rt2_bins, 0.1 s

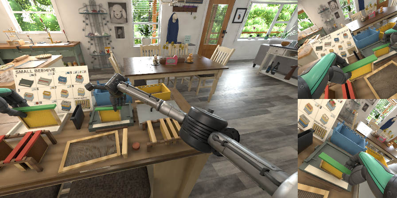R 628 94 1044, 0 10 -99, 100 2 1, 15, tips 16 31 124, 21 61 125, 4 61 125, -13 60 121, -28 57 109. L 483 381 1161, 11 -28 -96, -99 -8 -9, 0, tips 15 -40 123, 21 -54 124, 5 -54 125, -12 -54 120, -27 -52 110. Base. Head -8 32. Camera 102 -12 1438, 82 -12 -55, -14 -99 0

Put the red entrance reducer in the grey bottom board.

0 128 128 128 128 128 128 255 128 128 128 128 128 128 128 128 128 128 128 128 128 128 128 128 128 128 128 128 128 255 128 128 128 128 128 128 128 128 128 128 128 128 128 128 128 128 128 128 128 128
